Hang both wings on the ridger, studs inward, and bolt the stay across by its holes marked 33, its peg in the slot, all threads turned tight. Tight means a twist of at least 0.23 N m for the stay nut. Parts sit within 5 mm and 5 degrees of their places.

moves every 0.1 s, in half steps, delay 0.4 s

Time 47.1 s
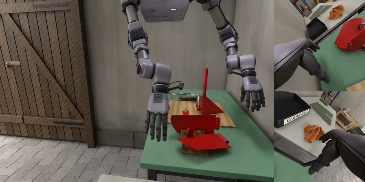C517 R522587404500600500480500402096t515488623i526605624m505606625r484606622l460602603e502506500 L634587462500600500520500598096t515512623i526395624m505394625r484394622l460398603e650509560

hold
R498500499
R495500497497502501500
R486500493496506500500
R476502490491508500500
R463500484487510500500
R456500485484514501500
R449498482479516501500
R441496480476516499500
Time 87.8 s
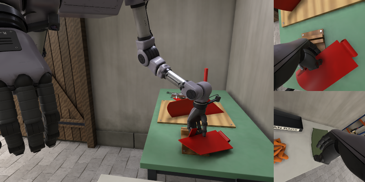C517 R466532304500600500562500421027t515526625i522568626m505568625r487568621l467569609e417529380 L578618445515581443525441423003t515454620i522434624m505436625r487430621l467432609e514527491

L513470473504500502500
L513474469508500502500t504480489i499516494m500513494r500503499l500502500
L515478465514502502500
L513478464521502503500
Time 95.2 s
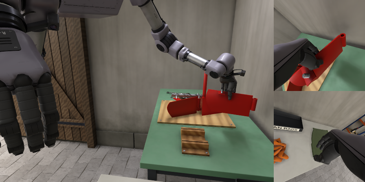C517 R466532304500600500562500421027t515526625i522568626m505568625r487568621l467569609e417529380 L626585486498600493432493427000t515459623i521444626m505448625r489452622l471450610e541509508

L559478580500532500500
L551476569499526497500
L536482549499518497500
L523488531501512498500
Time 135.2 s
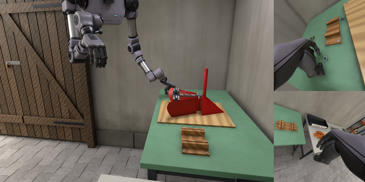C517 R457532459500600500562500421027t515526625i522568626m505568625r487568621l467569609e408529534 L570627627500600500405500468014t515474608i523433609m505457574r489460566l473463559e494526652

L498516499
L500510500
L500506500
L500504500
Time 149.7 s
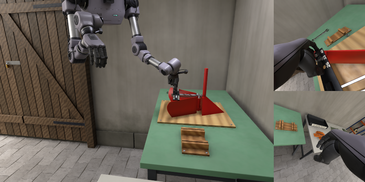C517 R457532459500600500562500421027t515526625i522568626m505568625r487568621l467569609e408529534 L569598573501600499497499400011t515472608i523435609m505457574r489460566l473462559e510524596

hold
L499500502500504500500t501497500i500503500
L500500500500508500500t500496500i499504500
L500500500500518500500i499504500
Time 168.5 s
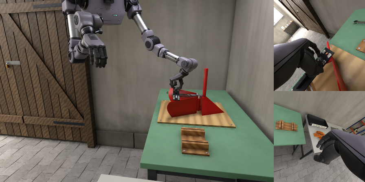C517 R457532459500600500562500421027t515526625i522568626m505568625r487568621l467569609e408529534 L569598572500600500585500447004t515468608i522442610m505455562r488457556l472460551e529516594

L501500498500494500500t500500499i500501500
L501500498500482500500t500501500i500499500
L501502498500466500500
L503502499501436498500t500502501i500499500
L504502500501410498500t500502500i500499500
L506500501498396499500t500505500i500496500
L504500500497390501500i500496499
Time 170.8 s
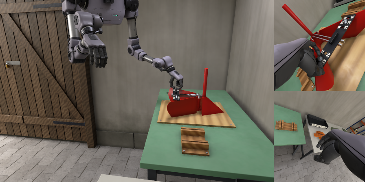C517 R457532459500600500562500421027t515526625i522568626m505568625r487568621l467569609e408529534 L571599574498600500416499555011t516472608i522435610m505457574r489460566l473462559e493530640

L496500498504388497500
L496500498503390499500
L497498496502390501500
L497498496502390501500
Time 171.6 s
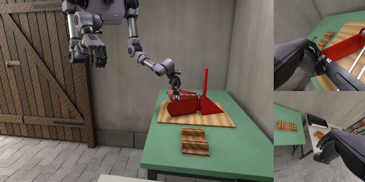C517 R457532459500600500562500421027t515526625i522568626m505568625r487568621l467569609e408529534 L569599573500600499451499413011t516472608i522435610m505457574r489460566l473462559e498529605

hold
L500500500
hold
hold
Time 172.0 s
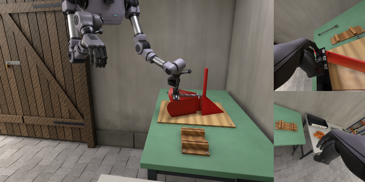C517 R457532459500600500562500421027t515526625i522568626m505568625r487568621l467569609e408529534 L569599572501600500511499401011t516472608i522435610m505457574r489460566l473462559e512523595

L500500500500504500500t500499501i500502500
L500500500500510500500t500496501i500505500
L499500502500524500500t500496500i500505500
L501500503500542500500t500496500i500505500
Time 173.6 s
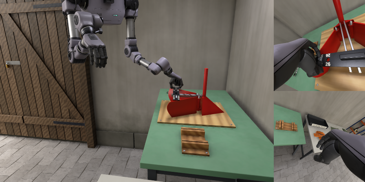C517 R457532459500600500562500421027t515526625i522568626m505568625r487568621l467569609e408529534 L570599573500600501402500481003t515468608i522442610m505457569r489460561l473462555e489531621

L501502498497598501500
L501502498497600501500m500499498r500499499l500499499
L501502498499600502500
L499502497499602502500
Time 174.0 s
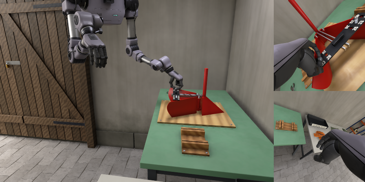C517 R457532459500600500562500421027t515526625i522568626m505568625r487568621l467569609e408529534 L571599573500600501415499553003t515468608i522442610m505457565r488459557l473462553e491530637

L499502497498600504500
L499502497500598504500
L499500497499588502500
L499500497499576502500
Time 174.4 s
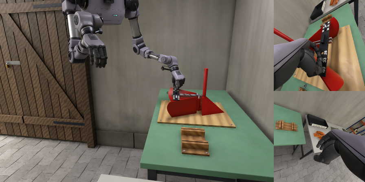C517 R457532459500600500562500421027t515526625i522568626m505568625r487568621l467569609e408529534 L571599572501600501483499599004t515468608i522442610m505456563r488458556l472461552e510526646

L499500497501562503500
L499500497501552503500
L499500497499546502500
L499500497499546502500
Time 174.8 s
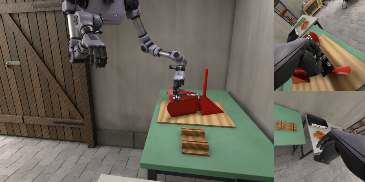C517 R457532459500600500562500421027t515526625i522568626m505568625r487568621l467569609e408529534 L571599572501600500542499591004t515468608i522442610m505456563r488458556l472461552e522523640

L499500497501546503500
L499500497502546501500
L498500499502546501500
L498500499502546501500
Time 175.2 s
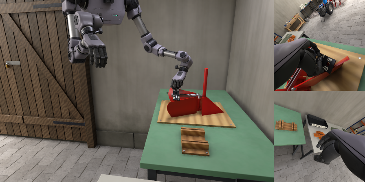C517 R457532459500600500562500421027t515526625i522568626m505568625r487568621l467569609e408529534 L570599572501600500574500568004t515468608i522442610m505456563r488458556l472461552e528522629

L498500499501546503500
L498500499499544502500
L498500499500532500500
L498500499502522501500
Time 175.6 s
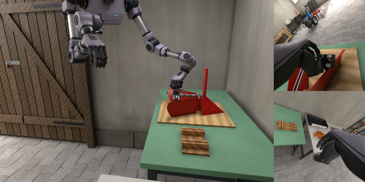C517 R457532459500600500562500421027t515526625i522568626m505568625r487568621l467569609e408529534 L570599571500600500594500534004t515468608i522442610m505456563r488458556l472461552e531520615

L500500500500500500500
hold
hold
hold
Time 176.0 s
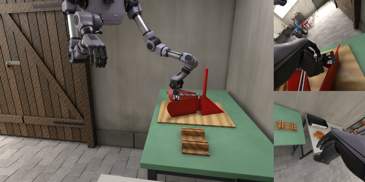C517 R457532459500600500562500421027t515526625i522568626m505568625r487568621l467569609e408529534 L570599571500600500599500511004t517468608i522441610m505456563r488458556l472461552e532519608

L500500500500500500500
Lt501489495m500499500l500499499
Lt501495498i500505497
Lt500501500i500499500m500501500l500501500
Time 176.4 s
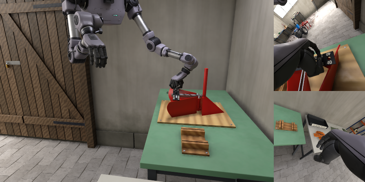C517 R457532459500600500562500421027t515526625i522568626m505568625r487568621l467569609e408529534 L570599571500600499599500513004t516468608i522442610m505456563r488458556l472461552e532519608

Lm500501500l500501501
Lt500501500i500499500
Lt500501500i500499500
Lt500503500i500498500
Lt500506500i501494500m500500502r500501502l500500501
Li501493500m500501506r500501505l500501504
Lt500502500r500501505l500501505
Li500498500m500500506r500501506l500501505
Lm500500506r500501505
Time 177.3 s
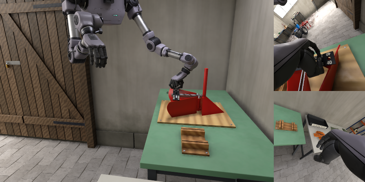C517 R457532459500600500562500421027t515526625i522568626m505568625r487568621l467569609e408529534 L570599571500600499599500513010t516472608i522438610m505456563r488458556l472461552e532519608

Lr500501504l500501502
hold
Ll500500501
hold
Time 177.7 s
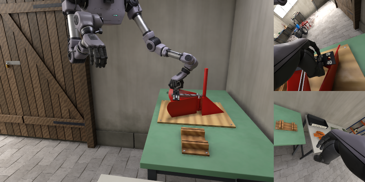C517 R457532459500600500562500421027t515526625i522568626m505568625r487568621l467569609e408529534 L570599571500600499599500513014t516474608i523433610m505457570r489459563l473462558e532519608

L500498500
L500494500
L499486502
L498476504
L498468514
L495464529
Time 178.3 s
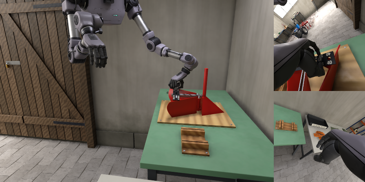C517 R457532459500600500562500421027t515526625i522568626m505568625r487568621l467569609e408529534 L570598571500600499599500513014t516474608i523433610m505457574r489460566l473462559e532519609

L487464549
L483468567
L480472583
L478474592
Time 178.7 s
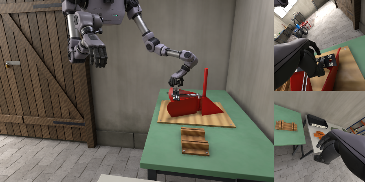C517 R457532459500600500562500421027t515526625i522568626m505568625r487568621l467569609e408529534 L569593573500600499599500513014t516474608i523433610m505457574r489460566l473462559e530521616

L477476593
L477478593
L478478592
L478478592
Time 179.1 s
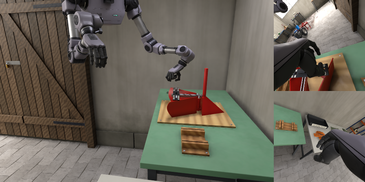C517 R457532459500600500562500421027t515526625i522568626m505568625r487568621l467569609e408529534 L566585589501600500599499513014t516474608i523433610m505457574r489460566l473462559e529520640

L480478583
L483480572
L489486550
L494492530
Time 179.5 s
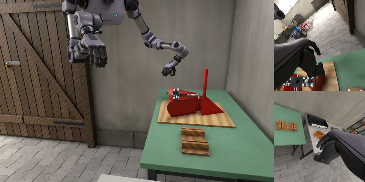C517 R457532459500600500562500421027t515526625i522568626m505568625r487568621l467569609e408529534 L560580609501600500599499513014t516474608i523433610m505457574r489460566l473462559e531508666

L495496515
hold
hold
hold
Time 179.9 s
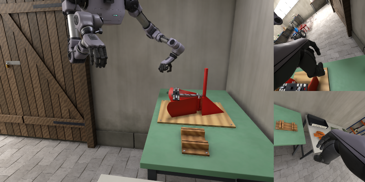C517 R457532459500600500562500421027t515526625i522568626m505568625r487568621l467569609e408529534 L557577622501600500599499513014t516474608i523433610m505457574r489460566l473462559e535495677

hold
hold
L502502501
hold
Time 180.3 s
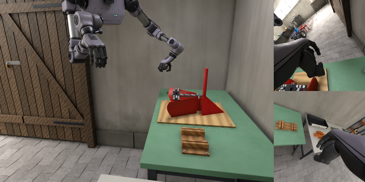C517 R457532459500600500562500421027t515526625i522568626m505568625r487568621l467569609e408529534 L556576624500600499599500513014t516474608i523433610m505457574r489460566l473462559e537491679

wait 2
B502503497
B507511490
L502498501500502500500 B513522480
B519532471
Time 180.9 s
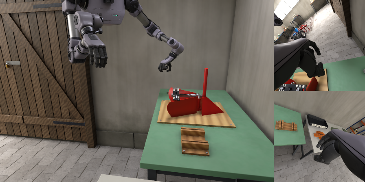C517 R457532459500600500562500421027t515526625i522568626m505568625r487568621l467569609e408529534 L557577624500600499599500513014t516474608i523433610m505457574r489460566l473462559e537492679

B525540463
B530546457
B533552452
B534554450
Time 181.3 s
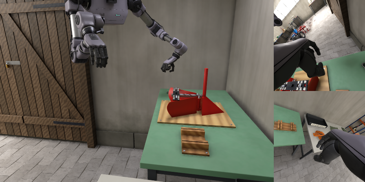C517 R459532459500600500557500418027t515526625i522568626m505568625r487568621l467569609e415529537 L567577619500600500600500507014t516474608i523433610m505457574r489460566l473462559e551492675

B534553450
B535553450
B531548455
B528543460
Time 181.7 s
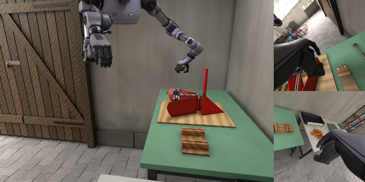C517 R465532460500600500547500412027t515526625i522568626m505568625r487568621l467569609e427529542 L592576605500600500600500495014t516474608i523433610m505457574r489460566l473462559e577492665

B524537465
B518528473
B511518483
B505509492
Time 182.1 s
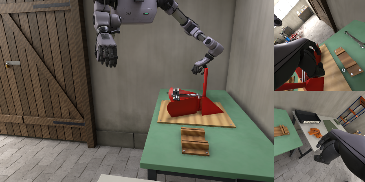C517 R471532460500600500534500406027t515526625i522568626m505568625r487568621l467569609e446529546 L618576585500600500598500480014t516474608i523433610m505457574r489460566l473462559e612492646

hold
L497502501
hold
hold
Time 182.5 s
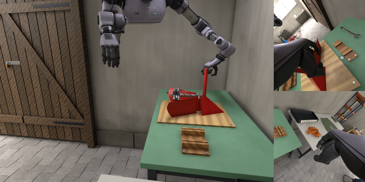C517 R474532459500600500527500404027t515526625i522568626m505568625r487568621l467569609e458529547 L630576573500600500596500473014t516474608i523433610m505457574r489460566l473462559e632492632

hold
hold
L498508504
L497520507
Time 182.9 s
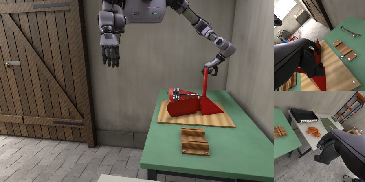C517 R474532459500600500527500404027t515526625i522568626m505568625r487568621l467569609e458529547 L629577574500600499596500473014t516474608i523433610m505457574r489460566l473462559e632492632

L491540514
L490558520
L487576527
L485586531500502500500
L482590533
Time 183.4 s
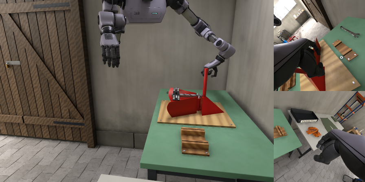C517 R474532459500600500527500404027t515526625i522568626m505568625r487568621l467569609e458529547 L629581575500600499596500473014t516474608i523433610m505457574r489460566l473462559e628496632

L483592532
L484590532
L484590532501502498500
L487576527
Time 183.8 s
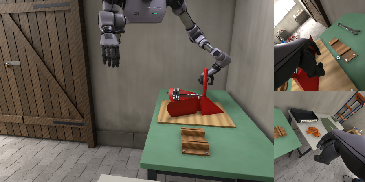C517 R474532459499600500527500404027t515526625i522568626m505568625r487568621l467569609e458529547 L626597581499600499596501473014t516474608i523433610m505457574r489460566l473462559e619506631

L489562523
L494546517
L495528511
L498512504
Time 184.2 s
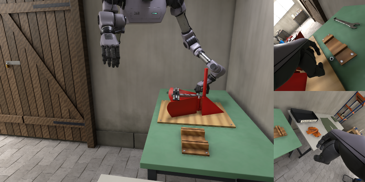C517 R474532459499600500527500404027t515526625i522568626m505568625r487568621l467569609e458529547 L622618588499600500596501472014t516474608i523433610m505457574r489460566l473462559e605519623

hold
hold
hold
hold
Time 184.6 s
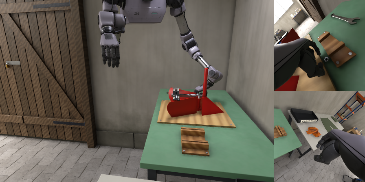C517 R474532459500600500527500404027t515526625i522568626m505568625r487568621l467569609e458529547 L621626591499600500596500472014t516474608i523433610m505457574r489460566l473462559e602521619

L501504503
L501510507
L499518511
L501524512501502498500
L502524510
L500520504
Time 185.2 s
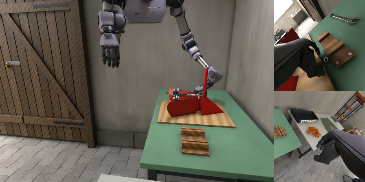C517 R474532459500600500527500404027t515526625i522568626m505568625r487568621l467569609e458529547 L621626591500600500596500472014t516474608i523433610m505457574r489460566l473462559e602521619

L499516502
L499514502
L500510500
L500506500
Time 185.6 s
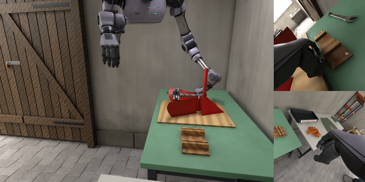C517 R474532459500600500527500404027t515526625i522568626m505568625r487568621l467569609e458529547 L621631594500600500596500471014t516474608i523433610m505457574r489460566l473462559e601523615

hold
hold
hold
hold
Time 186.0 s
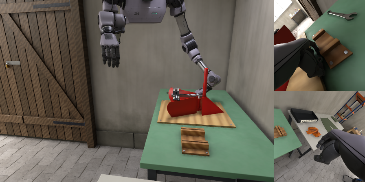C517 R474532459500600500527500404027t515526625i522568626m505568625r487568621l467569609e458529547 L621634594500600500596500471014t516474608i523433610m505457574r489460566l473462559e601524610

L500502500
hold
hold
hold
Lt500497500i500503500
